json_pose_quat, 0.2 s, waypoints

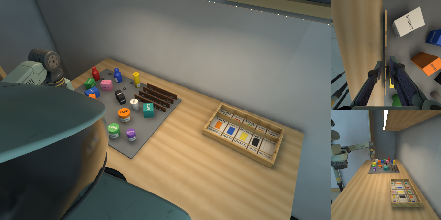R 538 406 82, 0 0 -100, 98 -20 0, 19. Base. Camera 143 -173 677, 65 25 -71, 35 -94 0
{"arm": {"position": [0.538, 0.406, 0.082], "rotation": [0.002, -0.776, -0.631, -0.001], "gripper": 0.019}, "base": [0.000, 0.000, 0.000]}

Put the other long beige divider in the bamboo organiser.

{"arm": {"position": [0.538, 0.406, 0.075]}}
